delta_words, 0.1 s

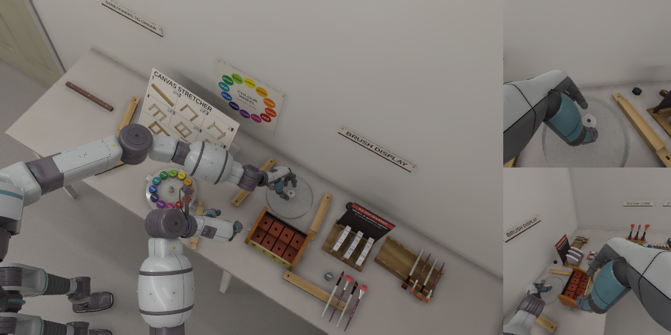R 49 1237 393, 26 82 51, 88 2 -48, 30, tips 21 23 153, 21 93 155, 9 54 93. L 329 1615 649, 53 78 -32, -51 -1 -86, 29, tips 21 -24 154, 22 -92 155, 9 -54 93. Base. Camera 1682, 9 90 42, 99 -10 0

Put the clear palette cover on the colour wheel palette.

R down 1 near 1 tipaway 0t500500500i500499500m499499500 L left 1 down 2 tipaway 0 close 1t500500500i500500500m500500500 B500500500
